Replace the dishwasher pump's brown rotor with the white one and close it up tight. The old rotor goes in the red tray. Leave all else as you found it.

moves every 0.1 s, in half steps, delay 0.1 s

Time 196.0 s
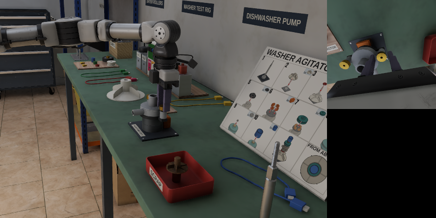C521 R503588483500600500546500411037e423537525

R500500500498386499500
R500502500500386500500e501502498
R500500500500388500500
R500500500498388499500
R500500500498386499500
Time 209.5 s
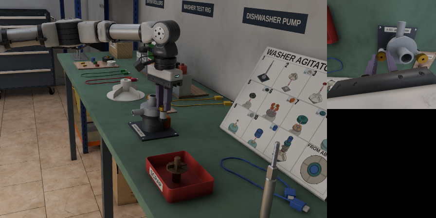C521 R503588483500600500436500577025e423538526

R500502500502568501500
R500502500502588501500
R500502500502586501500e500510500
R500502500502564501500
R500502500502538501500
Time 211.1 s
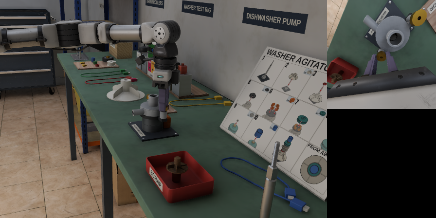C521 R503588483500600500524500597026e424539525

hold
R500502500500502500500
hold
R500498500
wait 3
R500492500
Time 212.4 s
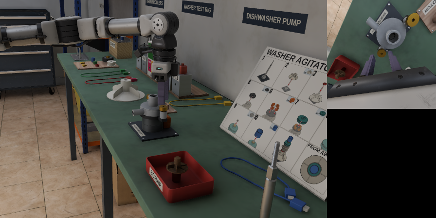C521 R502580483503600500523499597038e423536526

R470434504494476473500
R463434503491470465500
R457436503488468464500
R460440502487468466500
R466450502487474470500
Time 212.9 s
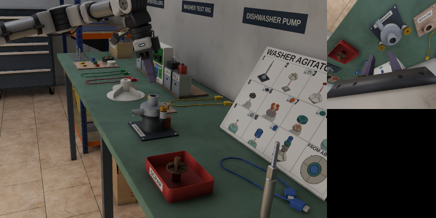C521 R493564484530595498499503600038e413529544

R474462499490480478500
R485478500494488489500
R496492500497496497500
R500500500
hold
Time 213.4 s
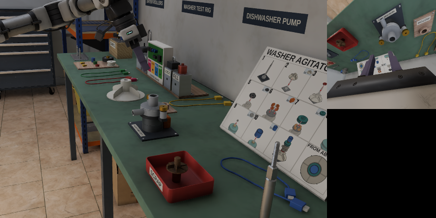C521 R489557484543590497487510599038e406526552

hold
hold
hold
hold
hold
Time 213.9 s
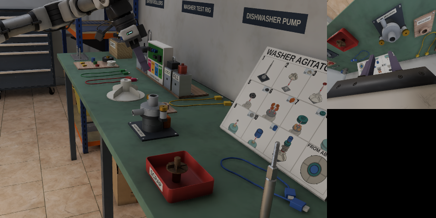C521 R489557484543590497487510599038e406526552

hold
hold
hold
hold
hold
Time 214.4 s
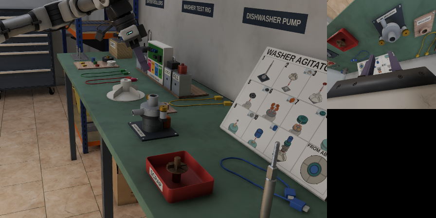C521 R489557484543590497487510599038e406526552

done
